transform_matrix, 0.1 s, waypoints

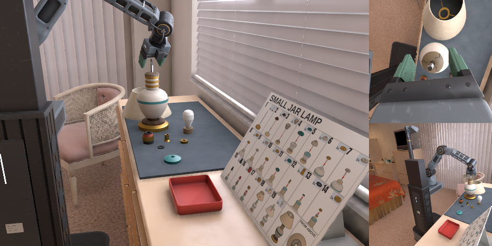R 248 -444 290, 54 24 -81, 40 -92 0, 71. Base. Camera -1107 -350 498, 93 -16 -33, -17 -99 0
matrix: 0.742 0.398 0.540 0.248 0.320 -0.917 0.236 -0.444 0.589 -0.002 -0.808 0.290; gripper: 0.071
base: 0.000 0.000 0.000

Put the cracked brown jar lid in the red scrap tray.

matrix: 0.743 0.398 0.539 0.247 0.321 -0.918 0.235 -0.443 0.588 -0.002 -0.809 0.258; gripper: 0.072
base: 0.000 0.000 0.001
